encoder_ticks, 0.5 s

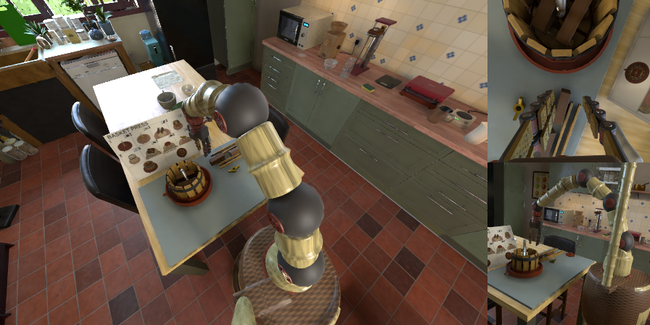R joints -16 25 23 79 2 51 -112, 664 187 192, 3 3 -100, 80 60 4, 46. Torso joints 356. Base. Camera 47 171 911, 53 -19 -82, -33 -94 0
1867,2329,2306,2949,2066,2626,774,46,356,0,0,2048

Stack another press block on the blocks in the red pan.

1944,2414,2315,2900,2048,2609,896,46,356,0,0,2048
